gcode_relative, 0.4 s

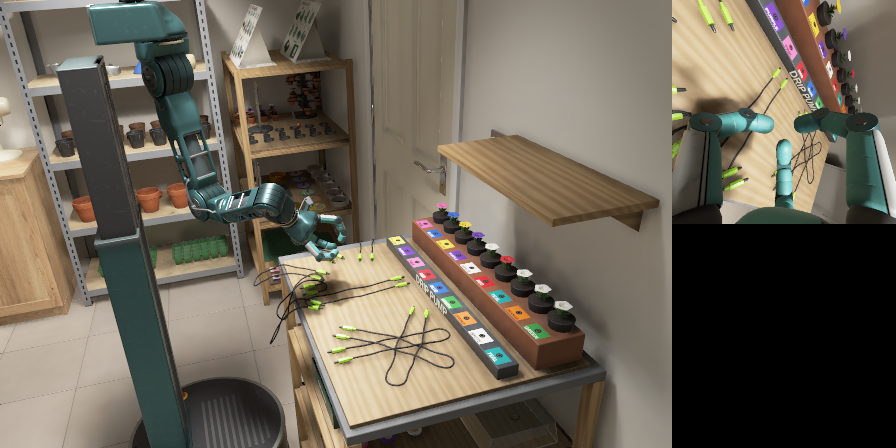R 428 -275 144, 77 -20 -60, 14 -87 47, 26, tips 0 -21 136, 18 11 136, -18 11 136. Base. Camera 75 -1482 808, 25 87 -43, 95 -30 -5

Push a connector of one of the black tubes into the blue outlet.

G91 G1 X-18.0 Y-17.9 Z-12.8 A-20.9 B8.2 C16.0 S26.4
